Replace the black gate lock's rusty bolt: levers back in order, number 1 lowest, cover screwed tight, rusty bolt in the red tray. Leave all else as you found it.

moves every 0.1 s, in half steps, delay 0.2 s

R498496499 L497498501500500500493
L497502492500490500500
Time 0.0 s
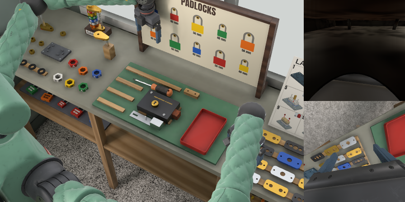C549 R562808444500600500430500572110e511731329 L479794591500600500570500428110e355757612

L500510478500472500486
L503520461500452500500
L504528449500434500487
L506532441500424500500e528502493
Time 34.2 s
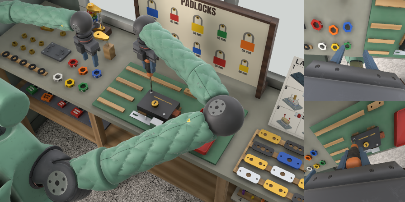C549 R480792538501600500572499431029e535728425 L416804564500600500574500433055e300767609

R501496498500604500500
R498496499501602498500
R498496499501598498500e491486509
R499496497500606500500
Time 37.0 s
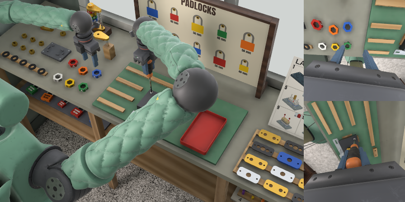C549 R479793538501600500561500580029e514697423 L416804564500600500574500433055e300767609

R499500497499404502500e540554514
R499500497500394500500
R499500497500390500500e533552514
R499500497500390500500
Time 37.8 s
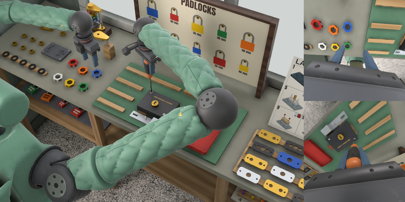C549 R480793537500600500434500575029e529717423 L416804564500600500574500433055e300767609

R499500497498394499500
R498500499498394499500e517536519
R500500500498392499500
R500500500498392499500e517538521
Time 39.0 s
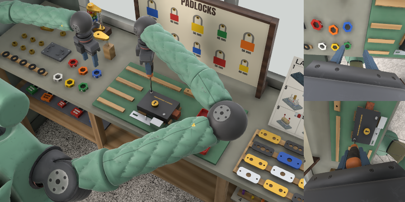C549 R480793538500600500494500400029e538735426 L416804564500600500574500433055e300767609

R496500498498396499500e497496512
R496500498499410497500e491482509
R496500498498428499500e481456502
R498500499498456499500e482458505
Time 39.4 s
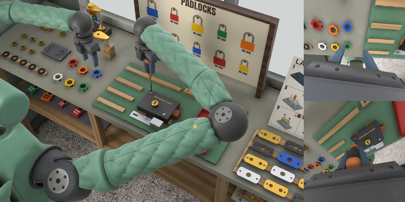C549 R480793538500600500566500425029e539738426 L416804564500600500574500433055e300767609

hold
hold
R499500497500500500500
hold
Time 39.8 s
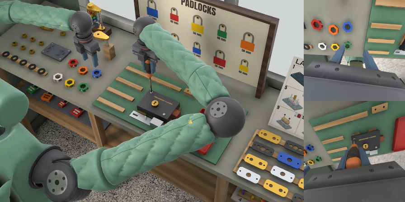C549 R479793538500600500583500445029e536731425 L416804564500600500574500433055e300767609

hold
R498490499
R498476499
R498450499 L510500494501506498500
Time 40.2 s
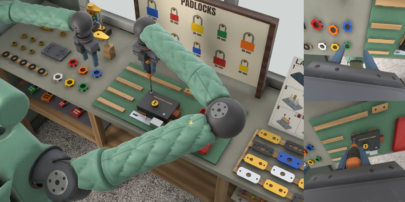C549 R480793538500600500584500445029e536731425 L416804564500600500574500433055e300767609

R497430496 L524504487501512498494
R518430480504508497500 L548508478500520500500
R547446458506514496500 L569514471500526500490
R568466441508520497500e516524424 L584518463500532500500e601512502
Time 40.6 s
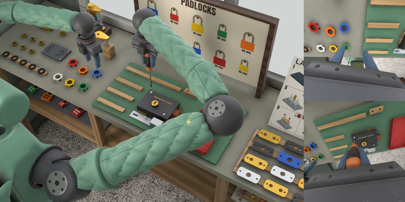C549 R480782537501600500583499444029e535727424 L420805563500600500569500428049e303768610

R579480431509522495500e519540414 L593520458500536500495e608512500
R581488428509524495500e519544409 L592518460501538498500e607514489
R580490429509524495500e514548409 L592520460501538498495
R577490430509524495500e511548412 L590518461501536498500
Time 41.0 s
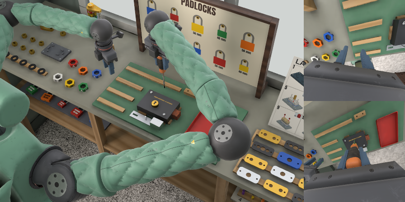C549 R495777525504600506574501433029e537730406 L438809555500600500550500413039e323769610

R577490430512524494500e508554413 L590520461500536500495
R576490432511522496500e506558417 L589518462500536500500
R579490431511522496500e502562421 L589520462501538498495
R580490429511524496500e498564424 L588518464501536498500
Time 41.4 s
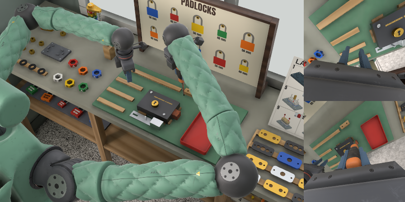C549 R513775510509599513561505421029e539741385 L458814546499600500524500403029e346771606

R580490429511524496500e497568428 L582518463501534498500
R579490431512522499500 L559520473501524498500
R576492432512522499500 L528524487501512498500
R577490430512524499500 L508516497499506497500
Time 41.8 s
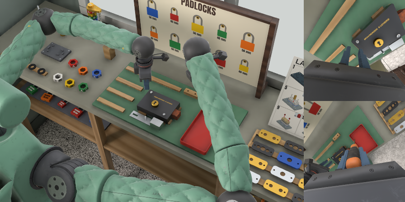C549 R531774494513597519547511412029e538755366 L477819538500600500498500400024e365774600

R576490432512522499500
R578492433513522500500 L497498501500500500500
R579494431513522500500 L498498499
R580494429513522500500
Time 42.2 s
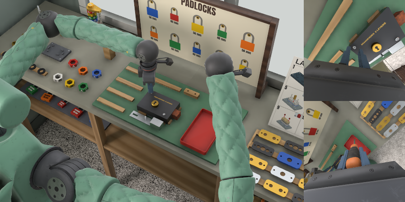C549 R546773481516595525533519408029e535770352 L480822538500600500495500400024e369776598

R579492431513522500500
R577492435513522500500
R570492440511520501500
R557494450509516500500
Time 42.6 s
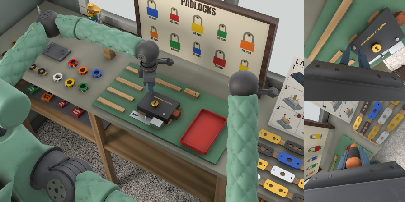C549 R566772464521592533516530406029e531784342 L480822537500600500495500400024e369776598

R539494465507510499500e492516485
R520494481504506500500
hold
R496494498
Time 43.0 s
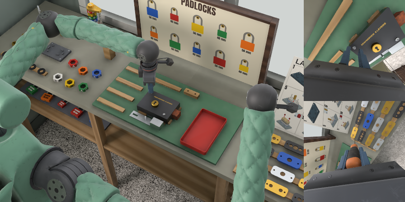C549 R578772455524590536506536407029e528792338 L480822538500600500495500400024e369776598

hold
hold
hold
hold
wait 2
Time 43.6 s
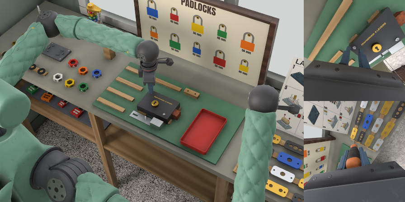C549 R578772454524590536505536407029e528793337 L480822538500600500495500400024e369776598

L496498498
L496510498500496500500
L497520501500494500500
L497522501
L498516499500498500500
L496508498
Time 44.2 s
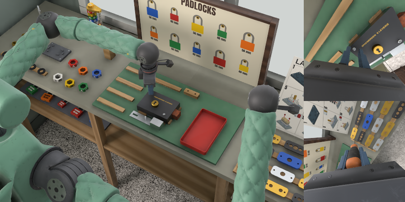C549 R578772454524590536505536407029e528792337 L480825538500600500497500400024e369778598

L496500498501498498476
hold
hold
hold
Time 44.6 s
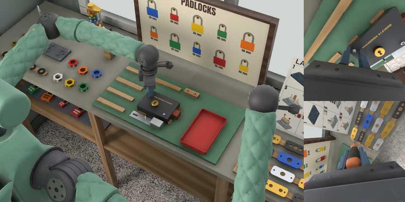C549 R578772454524590536505536407029e528792337 L480827537500600500499500400024e369779599

hold
hold
L498496499500496500500
L498496499500476500500
L498496499498450499500
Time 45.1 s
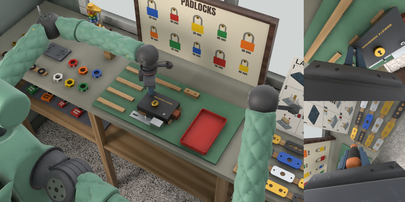C549 R578772454524590536505536407029e528792337 L480827538500600500499500400009e369779599

L498496499498424499500
L498496499500404500500
L498496499500394500500
L498496499500392500500
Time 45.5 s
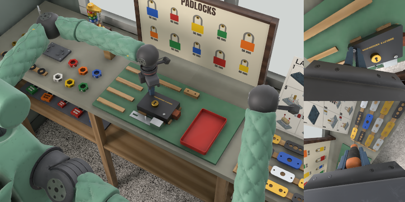C549 R578772454524590536505536407029e528793337 L480827537500600500541500409009e369779599

L497496501500392500500
L497496501500392500500e506490496
L497496501500392500500
L497496501501390498500
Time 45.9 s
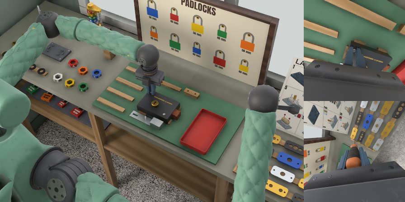C549 R578772454524590536505536407029e528792337 L480827537500600500594500466009e369777599

L497496501501390498500
L497496501500394500500
L497496501500392500500
L497496501500392500500e510484494
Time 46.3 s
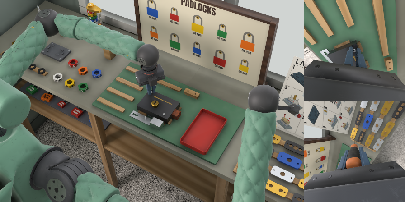C549 R578772454524590536505536407029e528793337 L480827537500600500594500535009e368774598

L496496500500392500500
L496496500500392500500
L496496500500390500500
L496496500499392502500
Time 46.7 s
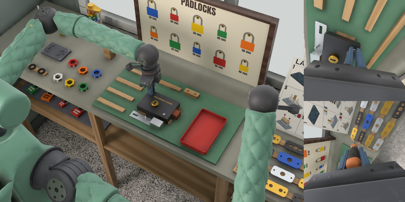C549 R578772454524590536505536407029e528792337 L480827537501600500531500595009e368771598

L496496500499394502500
L496496500500394500500
L496496498500392500500
L496496498499392502500
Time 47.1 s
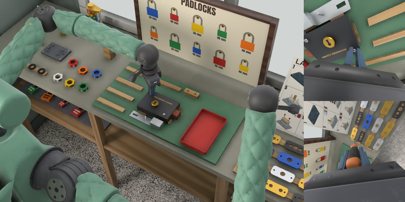C549 R578772454524590536505536407029e528793337 L480827538501600499453501588009e368768598

L496496498499394502500e511480492
L496496498500394500500
L496496498500390500500
L496496498499396502500
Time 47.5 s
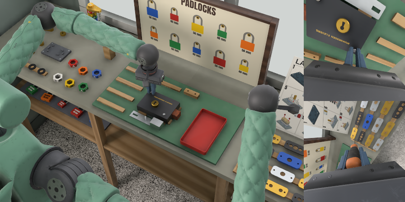C549 R578772455524590536505536407029e528793337 L480827538501600500404501527009e368764597

L496496498499412502500
L496496498500436500514
L498496499500464500500
hold
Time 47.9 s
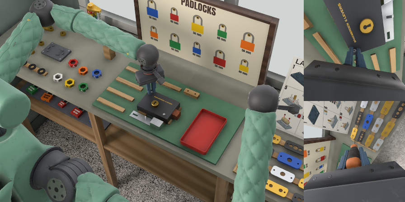C549 R578772454524590536505536407029e528793337 L480827538500600500409500458009e368760596

hold
hold
hold
L496496498500524500500
L496496498500552500500
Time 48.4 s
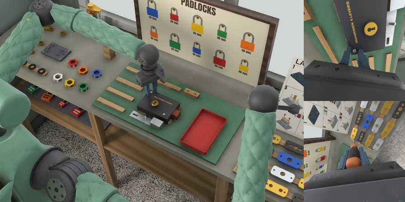C549 R578772454524590536505536407029e528792337 L480827538500600500414500449023e368759596

L498498499500580500500
L497498501500598500500
L497498501501606498500
L498498499501606498500
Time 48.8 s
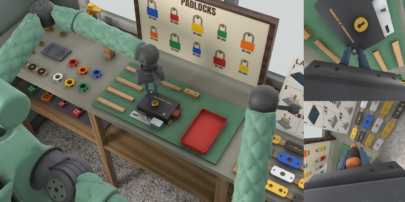C549 R578772454524590536505536407029e528792337 L480827537500600500400500492023e368761597

L496498498500608500500e509520500
L498496499500608500500
L498496499500606500500
L498498499500608500500
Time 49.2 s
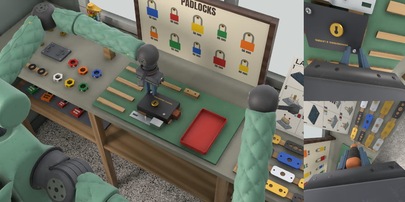C549 R578772454524590536505536407029e528792337 L480827538500600500425500566023e368765597

L497498501501606498500
L496496500501606498500
L496496498500608500500
L499498497500610500500
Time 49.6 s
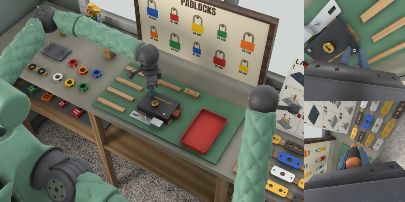C549 R578772454524590536505536407029e528792337 L480827538500600500484500599023e368769598

L498498499500606500500
L497496501500606500500e511512496
L498496499500606500500
L496496498501606498500
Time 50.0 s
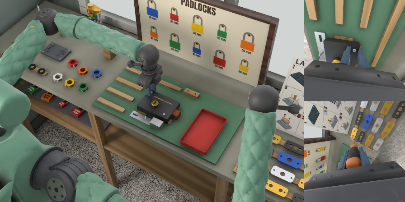C549 R578772454524590536505536407029e528792337 L480827538500600500569500573023e369773598

L496498498500608500500
L497498501500606500500
L498498499500606500500
L498496499500608500500
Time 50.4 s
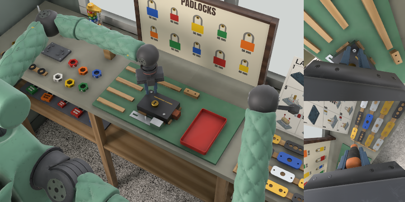C549 R578772454524590536505536407029e528793337 L480827537500600500600500502023e369775598

L498496499500608500500e511512496
L497498501500606500500
L496498500500608500500
L496498498500604500500
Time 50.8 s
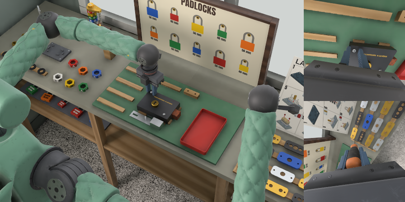C549 R578772454524590536505536407029e528793337 L480827538500600500571500429023e369777598

L498496499500590500500
L498496499500566500476
L498496499501536498500
hold
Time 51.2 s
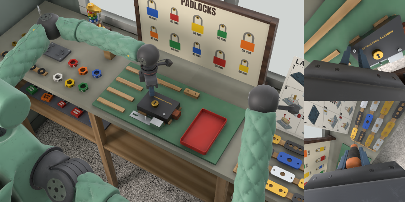C549 R578772454524590536505536407029e528793337 L480827538500600500508500400023e369780599

hold
L496496498500496500500
L496496498500476500500
L496496498500450500500
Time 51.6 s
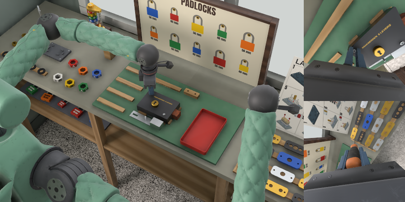C549 R578772454524590536505536407029e528793337 L480827537500600500499500400009e369780599

L496496498500422500500e509492495
L496496498500402500500
L496496498500394500500
L496496498498394499500
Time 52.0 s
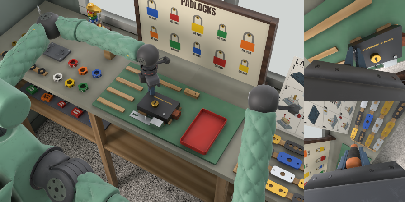C549 R578772454524590536505536407029e528793337 L480827538500600500542500409009e369779599

L496496498498394499500
L496496498500394500500
L496496498500392500500e509492495
L498496499498394499500
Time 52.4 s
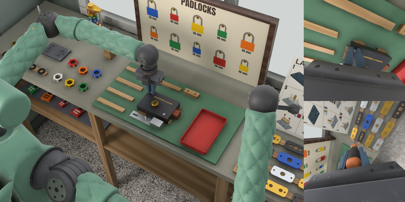C549 R578772454524590536505536407029e528793337 L480827538501600500594500467009e369777599

L498496499498392499500
L498496499500394500500
L498496499500392500500e506488496
L498496499500390500500
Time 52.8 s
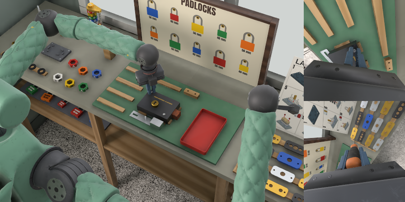C549 R578772454524590536505536407029e528793337 L480827538500600500590500544009e368775599

L498496499500392500500
L498496499500394500500
L498496499498394499500
L498496499500390500500e507486494
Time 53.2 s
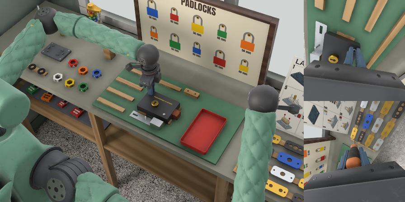C549 R578772454524590536505536407029e528792337 L480827538500600500531500595009e368771598

L498496499500390500500
L498496499500392500500
L498496499501392498500
L498496499501392498500
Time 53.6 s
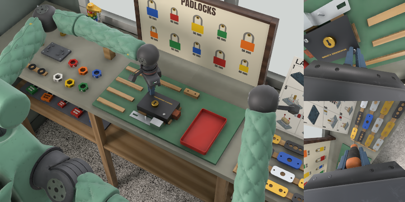C549 R578772454524590536505536407029e528793337 L480827537500600500453500588009e368768598

L498496499500392500500
L498496499500392500500
L498494499500394500500e508480493
L497494501500396500500
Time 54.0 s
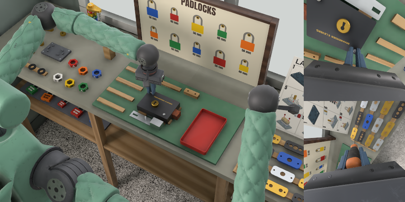C549 R578772454524590536505536407029e528793337 L480827537500600500404500527009e368764597

L497492501500414500500
L496494498500434500500
L496496498500464500500
hold
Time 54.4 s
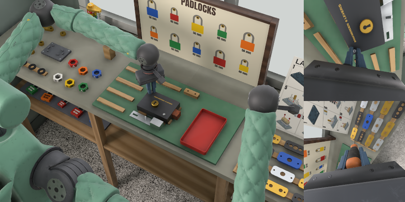C549 R578772454524590536505536407029e528792337 L480826538500600500409500459009e368759596

hold
L498484499
L498470499
L497462501
